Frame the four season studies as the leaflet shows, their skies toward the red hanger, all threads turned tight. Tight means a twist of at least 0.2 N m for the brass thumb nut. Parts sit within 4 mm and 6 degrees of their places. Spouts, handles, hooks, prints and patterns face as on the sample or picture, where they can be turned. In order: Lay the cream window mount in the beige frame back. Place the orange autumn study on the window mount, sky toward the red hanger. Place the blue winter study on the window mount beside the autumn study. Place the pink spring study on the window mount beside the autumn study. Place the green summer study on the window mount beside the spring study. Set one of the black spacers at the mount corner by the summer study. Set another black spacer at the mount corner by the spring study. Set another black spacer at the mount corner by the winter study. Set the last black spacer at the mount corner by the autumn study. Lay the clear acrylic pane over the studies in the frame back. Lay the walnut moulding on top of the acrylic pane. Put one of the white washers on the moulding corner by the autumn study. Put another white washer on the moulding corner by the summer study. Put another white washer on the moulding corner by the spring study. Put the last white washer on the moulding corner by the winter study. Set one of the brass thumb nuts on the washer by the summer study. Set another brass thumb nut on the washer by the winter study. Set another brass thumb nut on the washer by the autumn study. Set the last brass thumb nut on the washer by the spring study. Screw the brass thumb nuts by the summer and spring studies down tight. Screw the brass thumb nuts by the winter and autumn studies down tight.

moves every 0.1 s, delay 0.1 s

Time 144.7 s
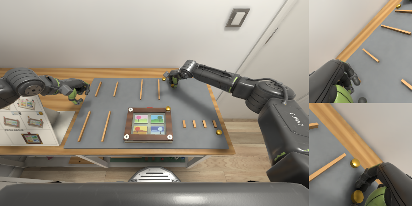C554 R530635383500600500475500597029t515525624i524569625m507569625r490540566l479539559e588571304 L418608334500600500476500403014t517474606i517433608m506456574r490460566l479461560e368553248 E500554

Rt500504500m500495500
Rt500504500i500497500m500495500
Rt500499500i500496501m500499500
hold
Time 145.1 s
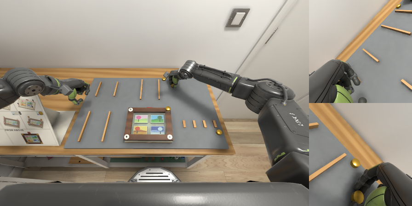C554 R530635383500600500475500597022t515528625i524565625m507565626r490540566l479539559e588571304 L418608334500600500476500403014t517474606i517433608m506456574r490460566l479461560e368553248 E500554

Ri500495500m500500499
Ri500493500
R501498498
R499491496501499500500t500505499i499498499m500498499
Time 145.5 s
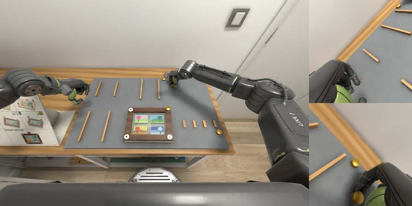C554 R530635383500600500475500597022t515526625i524561626m507565625r490540566l479539559e588571304 L418608334500600500476500403014t517474606i517433608m506456574r490460566l479461560e368553248 E500554

R495484493501496500500t501510498i499498498m500496499r500500498l500500499
R484480486500492500500t501511498i499498498r500500497l501500497
R474481476499489500500t500506499m500497500r500500497
R467483469500487500500t500504499i500498499m500497499r500500497l501500497e501490502
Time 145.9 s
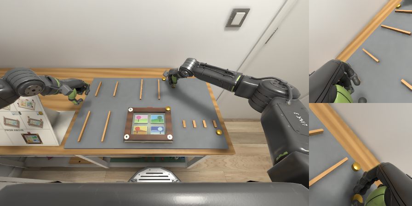C554 R527630380500600501470499595011t516534623i523557625m507562624r490540564l479539558e589569304 L418608334500600500476500403014t517474606i517433608m506456574r490460566l479461560e368553248 E500554

R464485467500486500500t499499502i501498501m500497501r500500503l500500503
R462487465500485501500m500497501
R462489465499485501500t499500501m500497501
R463490465499486500500t500504500i500496500m500496500l500500501
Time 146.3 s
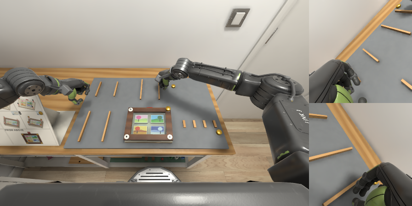C554 R512623367500600501451499587007t515535624i524556625m507558625r490540565l479539559e589566305 L418608334500600500476500403014t517474606i517433608m506456574r490460566l479461560e368553248 E500554

R473493474500489500500t500506500i500495500m500495500
R488497488m500495500
Rt500505500m500495500
Rt500503499i499498499m500498499
